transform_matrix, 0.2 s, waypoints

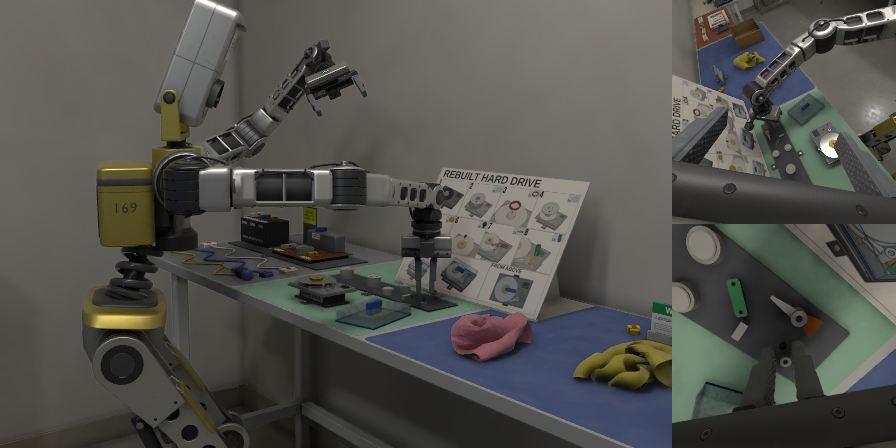R 582 -89 841, 0 0 -100, 95 -31 0, 18. L 450 171 1259, 9 -84 -53, -91 15 -39, 110. Base. Camera -43 -1687 1259, 25 96 -16, 97 -25 0
right matrix: 0.315 0.949 0.000 0.582 0.949 -0.315 0.004 -0.089 0.004 -0.001 -1.000 0.841; gripper: 0.018
left matrix: -0.411 -0.907 0.090 0.450 -0.514 0.150 -0.844 0.171 0.753 -0.393 -0.528 1.259; gripper: 0.110
base: 0.000 0.000 0.000

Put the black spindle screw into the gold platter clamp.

right matrix: 0.320 0.947 0.005 0.581 0.947 -0.320 0.005 -0.088 0.007 0.003 -1.000 0.827
left matrix: -0.411 -0.907 0.089 0.450 -0.514 0.150 -0.844 0.170 0.753 -0.393 -0.528 1.258
